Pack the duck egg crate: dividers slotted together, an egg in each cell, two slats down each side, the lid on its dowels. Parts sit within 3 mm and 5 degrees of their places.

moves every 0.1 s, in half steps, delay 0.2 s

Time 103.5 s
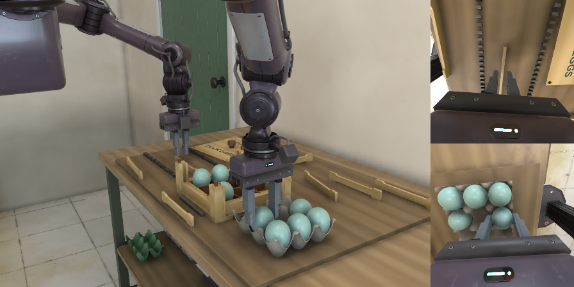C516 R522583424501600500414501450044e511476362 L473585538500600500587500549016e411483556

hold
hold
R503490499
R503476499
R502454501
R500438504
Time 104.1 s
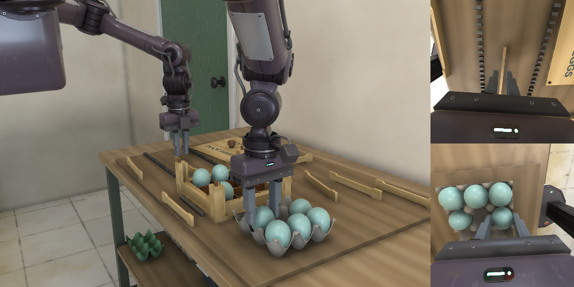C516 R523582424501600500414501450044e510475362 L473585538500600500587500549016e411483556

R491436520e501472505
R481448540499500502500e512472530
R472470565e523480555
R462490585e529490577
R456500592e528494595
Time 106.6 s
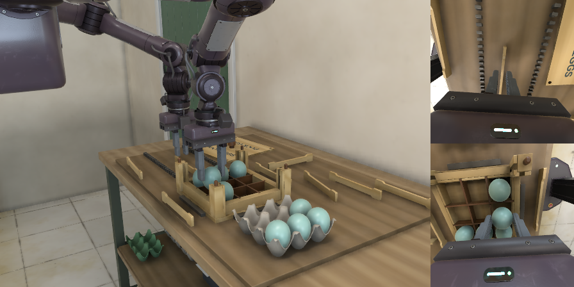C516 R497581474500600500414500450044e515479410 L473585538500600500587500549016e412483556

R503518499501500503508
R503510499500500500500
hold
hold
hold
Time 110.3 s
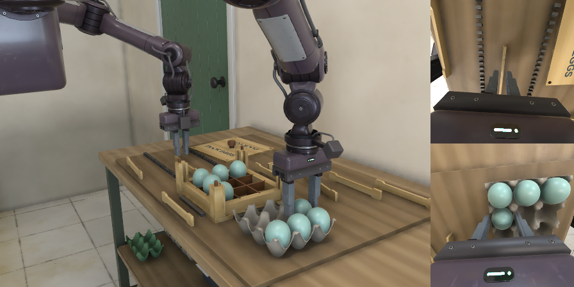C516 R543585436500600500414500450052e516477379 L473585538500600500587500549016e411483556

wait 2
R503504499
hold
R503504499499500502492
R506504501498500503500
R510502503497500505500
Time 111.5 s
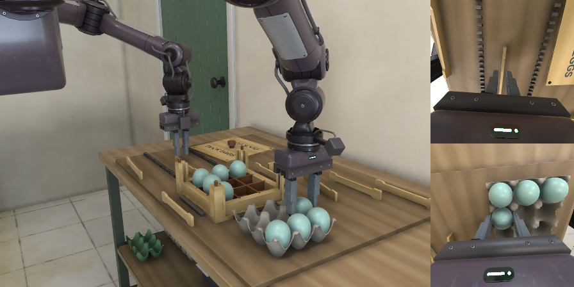C516 R543584436499600499414499450044e516476380 L473585538500600500587500549016e411483556

R500500500
R500502500501500498500
R503502499
hold
R503500499
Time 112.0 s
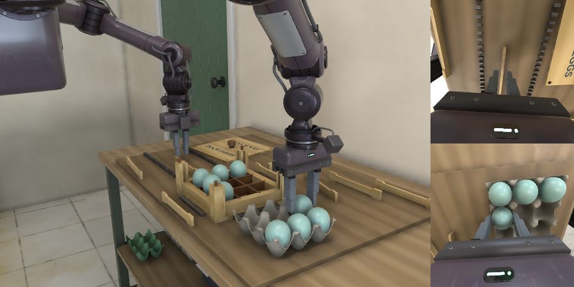C516 R543583436501600500414501450044e516476379 L473585538500600500587500549016e411483556

R503490499
R502474501
R499454502e499470495 Le496496502
R497444505
R490456524
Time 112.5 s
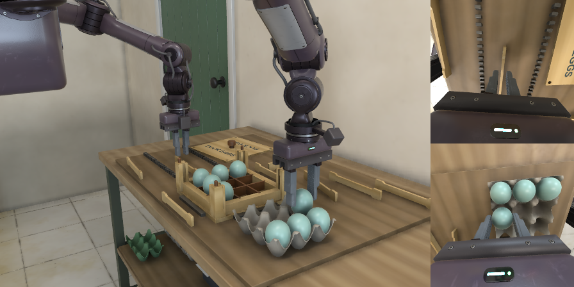C516 R543580436501600500414501450044e516474378 L473585538500600500587500549016e411483556

R482478547
R471492573499500502500
R462502593
R458504603e505498591
R457504602
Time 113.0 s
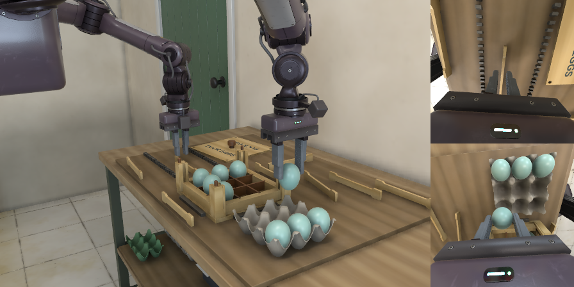C516 R538569446500600500414500450044e517470383 L473585538500600500587500549016e411483556

R457504602
R458508600
R461522591
R468538574
R480542551
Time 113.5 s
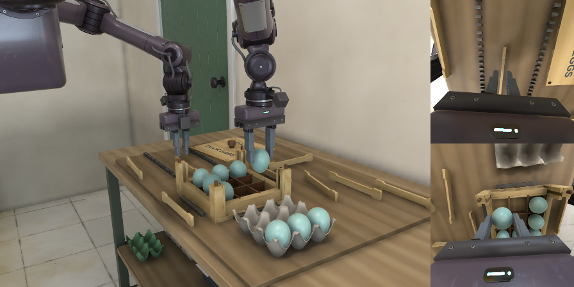C516 R525570478500600500414500450044e516472408 L473585538500600500587500549016e412483556

R489534526
R498520508
hold
hold
hold
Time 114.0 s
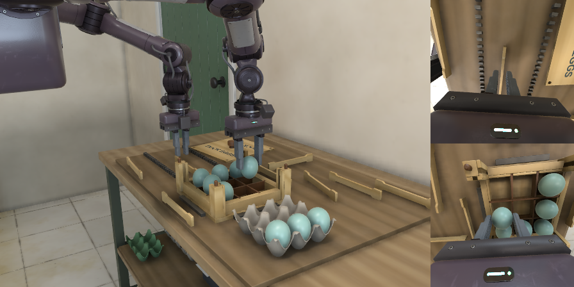C516 R521578488500600500414500450044e512479421 L473585538500600500587500549016e412483556

hold
hold
R500500500
hold
hold
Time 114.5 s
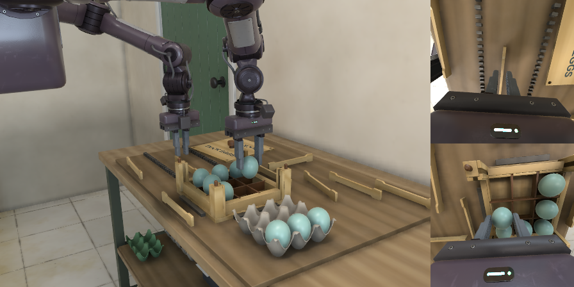C516 R521578488500600500414500450044e512479421 L473585538500600500587500549016e412483556

hold
R501508498
R501514498
R504520498
R504526498
R501528498
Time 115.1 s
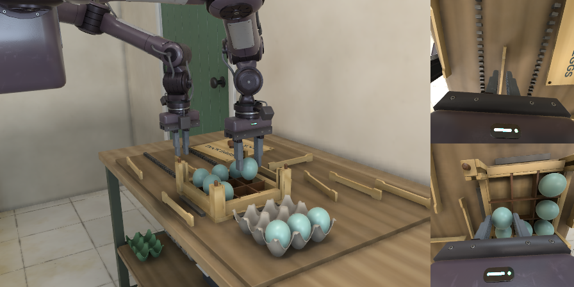C516 R520580488500600500414500450044e512479421 L473585538500600500587500549016e412483556

R501524498501500498510e496502511
R503516499501500498508
R501508498
R501504498
hold
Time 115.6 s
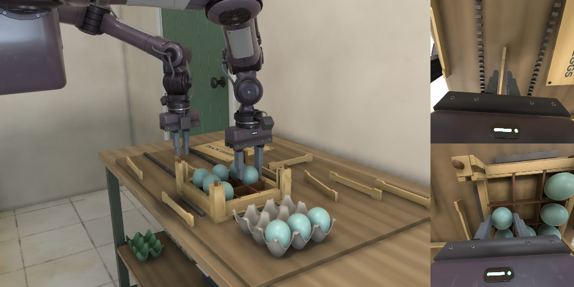C516 R521585488501600500414501450044e511481422 L473585538500600500587500549016e412483556

hold
hold
hold
R501488498
R502472497
R506454490500494500500
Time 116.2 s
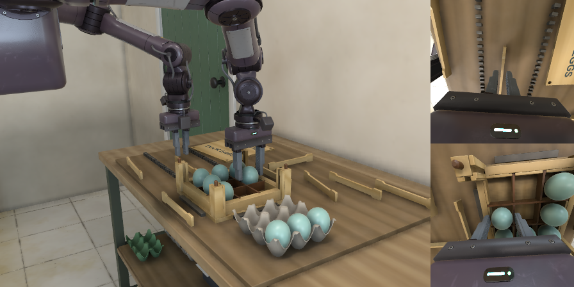C516 R521585488501600500414501450052e511482422 L473585538500600500587500549016e412483556

R512446475499484502500
R524460451499466502500
R536482426500448500500
R546496404500432500500
R552502391499422502500e511462425
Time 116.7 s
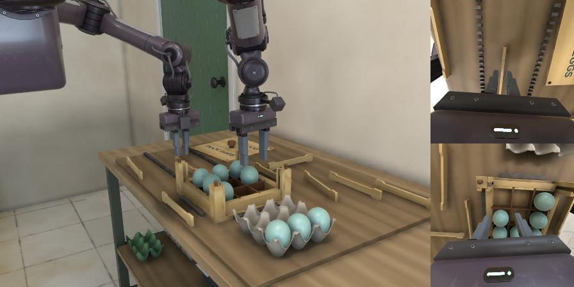C516 R523574482500600500422500438052e514474415 L473585538500600500587500549016e412483556

R552504387499418502500e506462422
R552504387500418500500e502476418
R554506388500418500500e498494416
R553508390500418500500e494514411
R548514398500426500500e491516428
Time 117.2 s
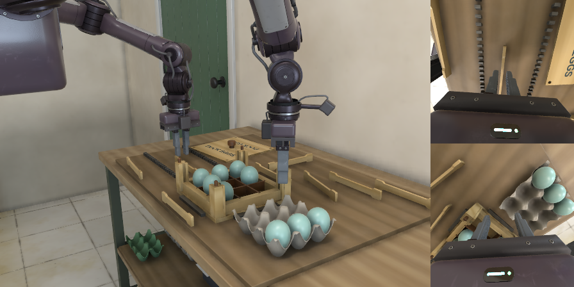C516 R538573450500600500490500400052e517466392 L473585538500600500587500549016e412483556

R542518411498436499500e490512446
R531516439498452499500e492512465
R519512463500472500500e494510478
R512506484500486500500e498498492
Re500496500
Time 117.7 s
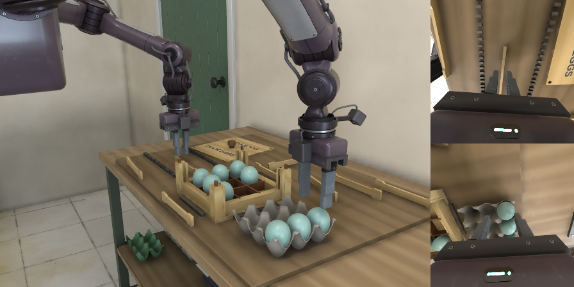C516 R548576427500600500547500412052e515470373 L473585538500600500587500549016e411483556

hold
hold
R503504499
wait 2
R503506499
hold
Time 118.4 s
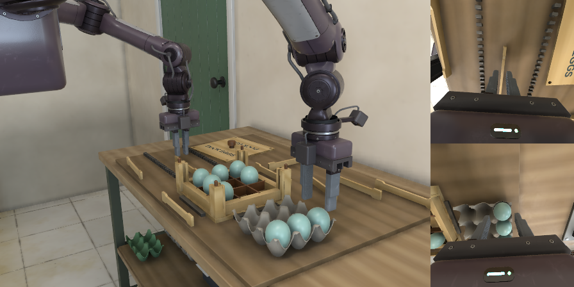C516 R549576425500600500550500414052e514470372 L473585538500600500587500549016e411483556

hold
hold
R503514499
R504526498
R504536498
R503540499
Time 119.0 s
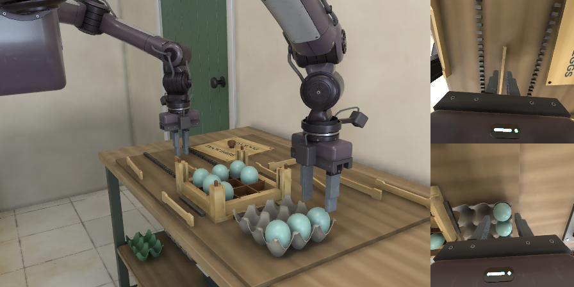C516 R549577425500600500550500413052e514471372 L473585538500600500587500549016e411483556

R503532499
R503522499
hold
hold
R503502499500500500486
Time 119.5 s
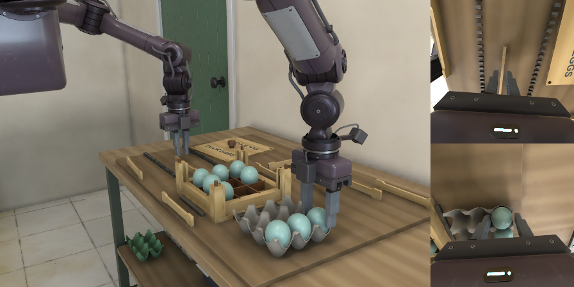C516 R549585425500600500550500414052e515474375 L473585538500600500587500549016e411483556

R503504499
hold
hold
hold
hold
hold
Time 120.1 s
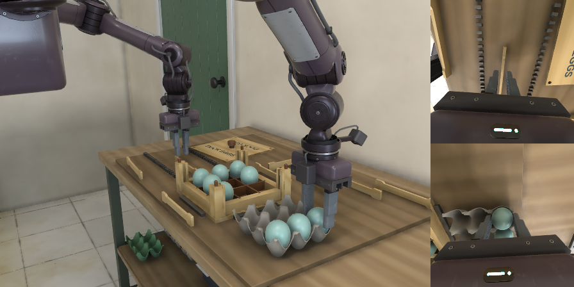C516 R549585425500600500550500414044e515475375 L473585538500600500587500549016e411483556

R501502503497500498492
R500500504495500497500
R501498503497500498500
R502494501500500500500
R501490498502500501500
R504486498503500502500
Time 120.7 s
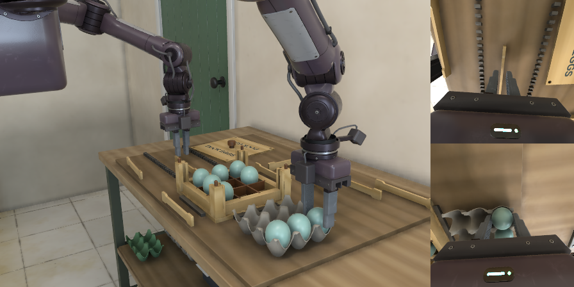C516 R549585425501600499550498414044e515474375 L473585538500600500587500548016e411483556

hold
hold
R503496495503500499500
R501516491503500502500
R505516491504500505500
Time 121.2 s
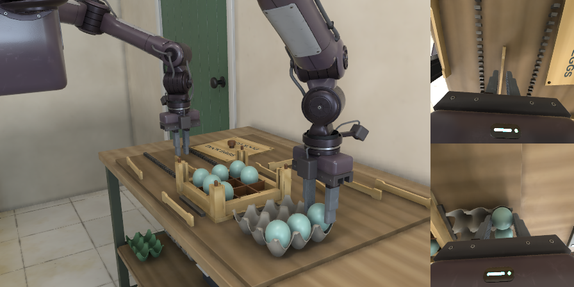C516 R550583425500600501550500414044e515473374 L473585538500600500587500549016e411483557

R507510492502500504500
R503506495498500499500
R503504499495500497500
R502500501494500499500
R502496501
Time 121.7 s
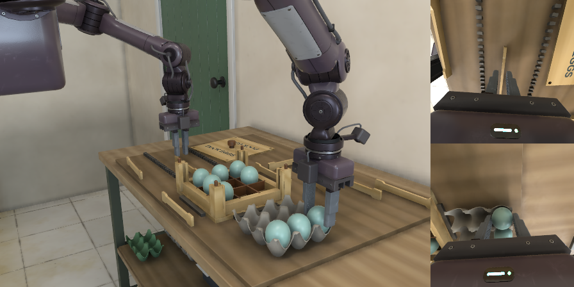C516 R549584425499600503550503414044e514474373 L473585538500600500587500549016e411483556

R499496502498500499500
R499500502
hold
hold
hold
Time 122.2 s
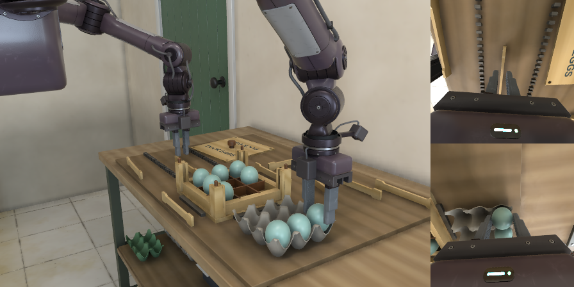C516 R549583425500600500550500414044e515474374 L473585538500600500587500549016e411483556

hold
R503490499
R503472499
R502448501500502500500
R499434506500504500500
R490436524500512500500e498464503
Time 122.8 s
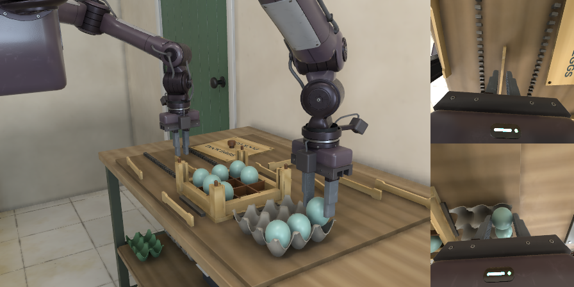C516 R549578425500600500550500414044e515472373 L473585538500600500587500549016e411483556

R481450549499522502500e505476524
R470474575499532502500e511490548
R462494593500542500500
R459502601500546500500
R458504603502546501500
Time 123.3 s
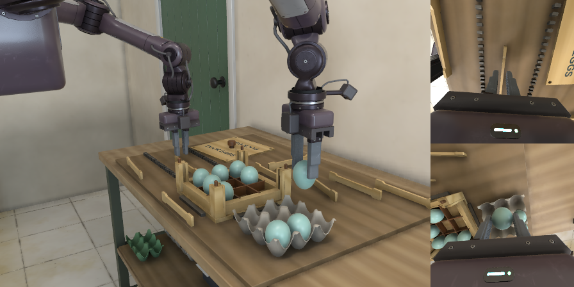C516 R544565436500600500535500406044e515466376 L473585538500600500587500549016e411483556

R457504605502546501500
R458504600500546500500
R463510587500540500500e494512587
R470522571502532501500e492512569
R483544546503520499500
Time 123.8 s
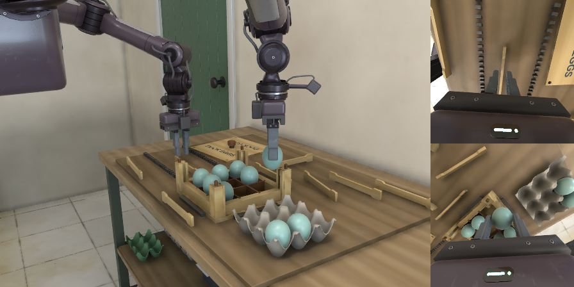C516 R532565465500600500492500400044e517470398 L473585538500600500587500549016e411483556

R493562519500510500500
R500558504500504500500
R503540499
R503520499
R501508498
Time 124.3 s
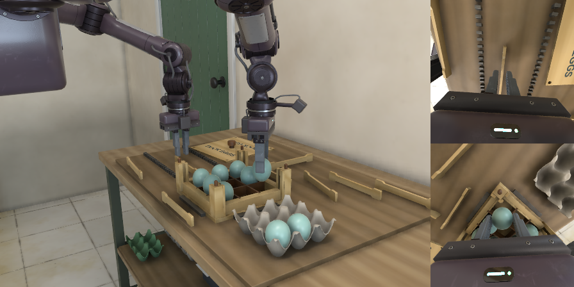C516 R527576476500600500474500403044e515477410 L473585538500600500587500549016e412483556

hold
hold
hold
hold
R504500498
hold
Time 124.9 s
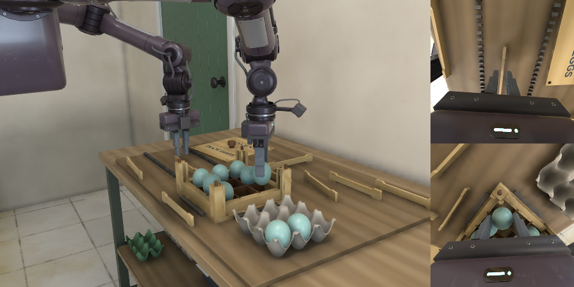C516 R527578476500600500475500403044e515479410 L473585538500600500587500549016e411483556

hold
R501502498
hold
R501502498
R501506498
R501510498
R501516498
R503524499
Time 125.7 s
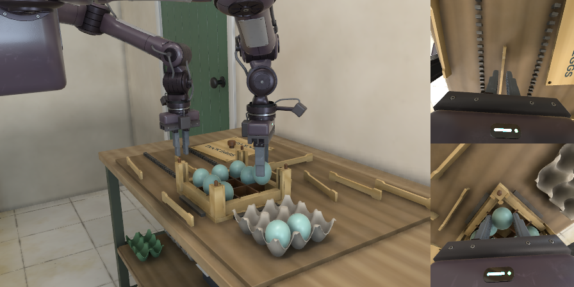C516 R528578476500600500474500403044e515479410 L473585538500600500587500549016e411483556

R503528499
R501526498
R501520498501500503510
R502512501501500503508
R500508500
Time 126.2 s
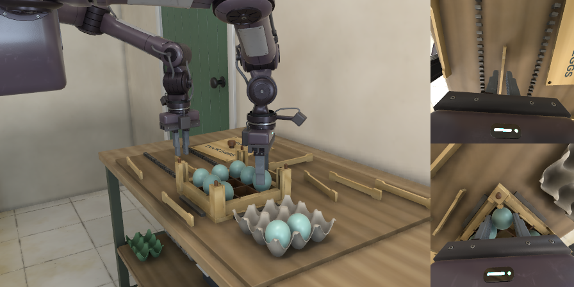C516 R528583476500600500475500403044e515482411 L473585538500600500587500549016e411483556

hold
hold
R503502499
hold
hold
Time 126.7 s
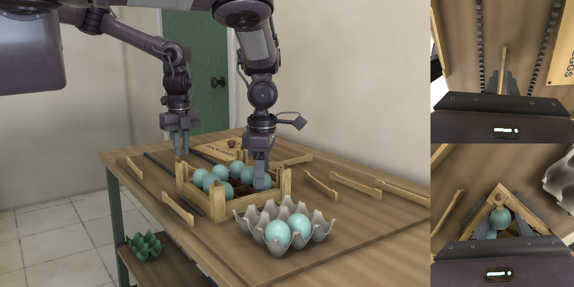C516 R527585476499600500474500403052e515483411 L473585538500600500587500549016e411483556

hold
R502502501496500500500
R503502502491500499486
R503502502491500499500
hold
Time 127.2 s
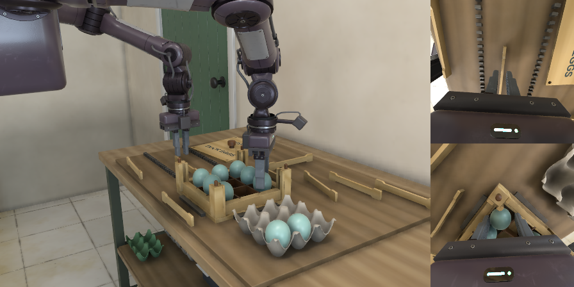C516 R528585476499600499474499403052e514483413 L473585538500600500587500549016e411483556

hold
hold
hold
hold
R502502501499500502492
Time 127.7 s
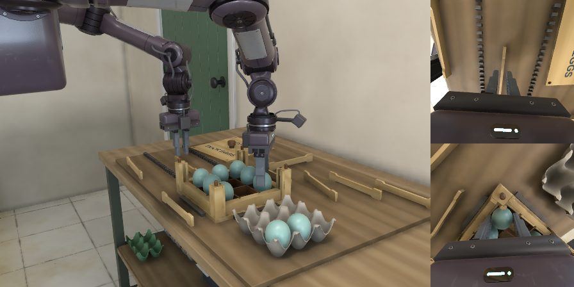C516 R528585477500600495474495403044e513483416 L473585538500600500587500549016e412483556

hold
hold
hold
R501500498
R501494498
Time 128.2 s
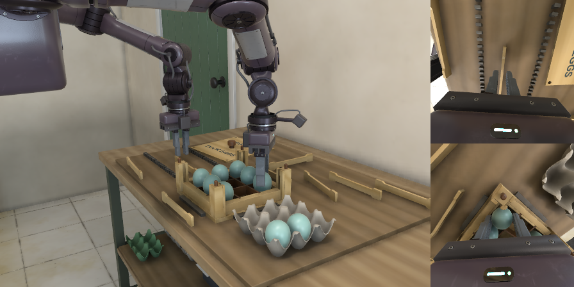C516 R528585477499600494475494403044e513483417 L473585538500600500587500549016e411483556

R503484499
R503476499
R500474496
R499476495
R500486496
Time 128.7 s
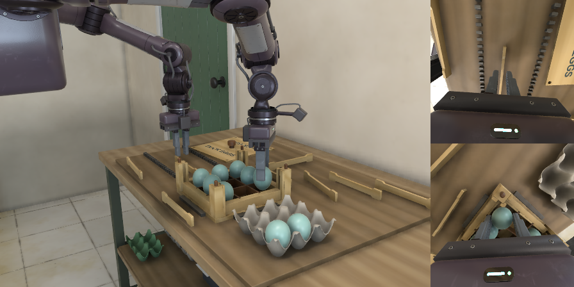C516 R528581477499600494474494403044e514481416 L473585538500600500587500549016e412483556

hold
hold
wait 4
R500504500
hold
R501502498
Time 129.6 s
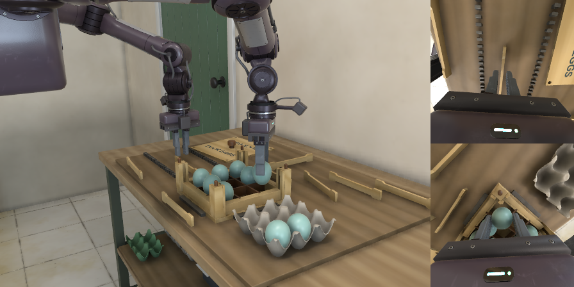C516 R528578476499600494475494403044e514479414 L473585538500600500587500549016e411483556

hold
hold
R503508499508500498500
R503514499515500497500
R502520497520500498500
R502526497521500496500
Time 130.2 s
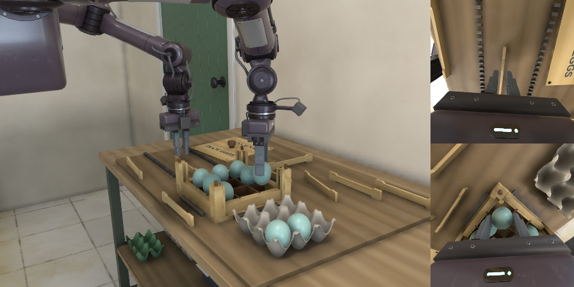C516 R527578476499600495475495403044e515479412 L473585538500600500587500549016e411483556

R501526498513502498500
R500522500
R501516503
R502512501500498500510
R503506499500500500508
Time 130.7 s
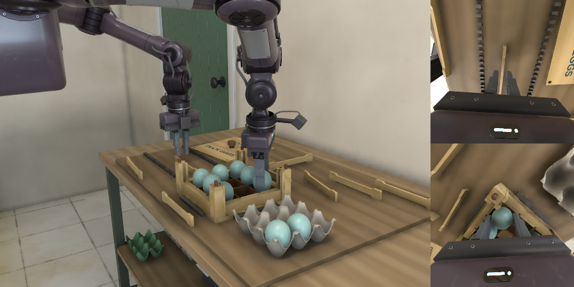C516 R527584476502600510474510404044e516483404 L473585538500600500587500549016e411483556

R502504497500500500500
hold
hold
hold
hold
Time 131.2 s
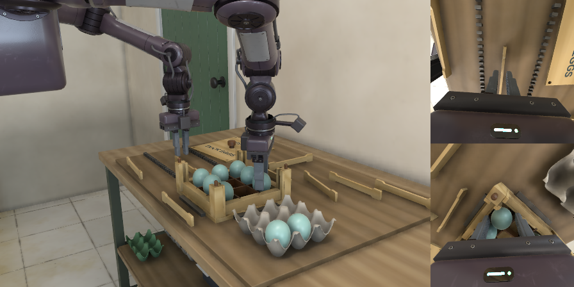C516 R527585476502600509474510404053e516483404 L473585538500600500587500549016e411483556

hold
R503486499e501482503
R502470497
R503462490500498500500
R505464480500494500500
R510478455497482501500
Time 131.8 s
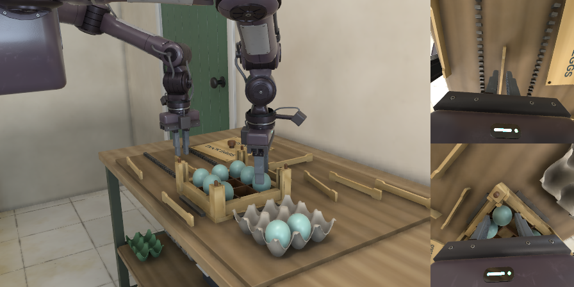C516 R527581476502600509475510404052e516480403 L473585538500600500587500549016e412483556

R516496424496470502500
R522504395495458501500
R526504376494452499500e495474416
R528504368494448499500e489474415
R527502370494448499500e483476414
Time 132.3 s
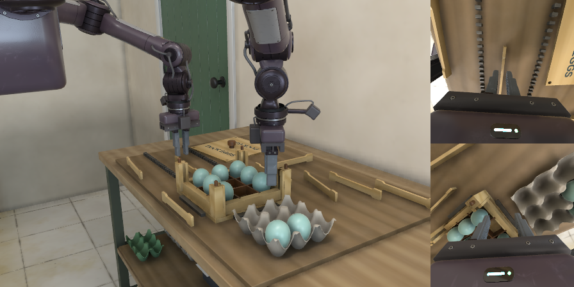C516 R531576456500600506501506400052e517475389 L473585538500600500587500549016e412483556

R527504379494452499500e480480423
R523504393494458499500
R518504425496468500500
R513504454498480499500e486508464
R508504479498492499500e492510482
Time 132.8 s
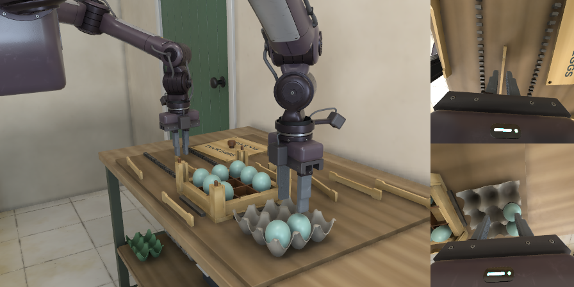C516 R537576425500600501541501409052e512470366 L473585538500600500587500549016e411483556

hold
hold
hold
hold
hold
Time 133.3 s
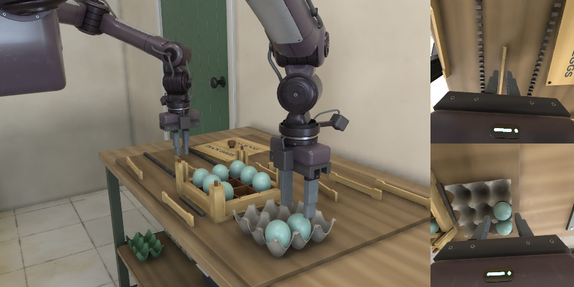C516 R538576419500600500550500413052e510471361 L473585538500600500587500549016e411483556

R505504499
hold
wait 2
R504516500
R504528500
R504536498
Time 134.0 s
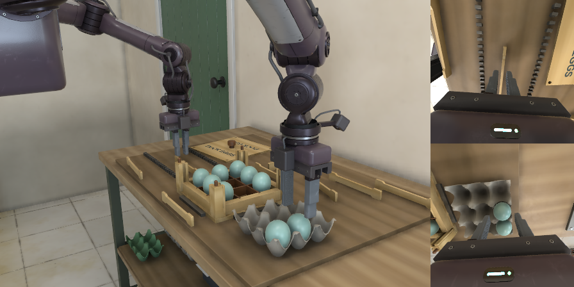C516 R539576419500600500549500413052e510471361 L473585538500600500587500549016e411483556

R504538498
R503532499
R504522500
R503512499
hold
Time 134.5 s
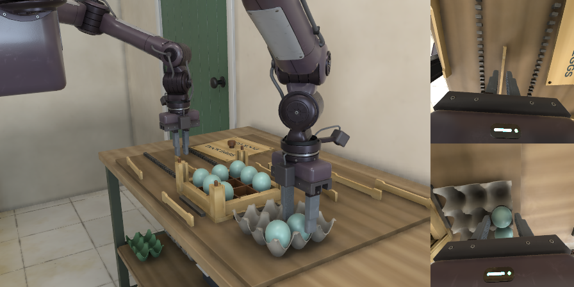C516 R539584419500600500549500413052e512475364 L473585538500600500587500549016e411483556

R502504501500498500486
hold
R503504499
hold
hold
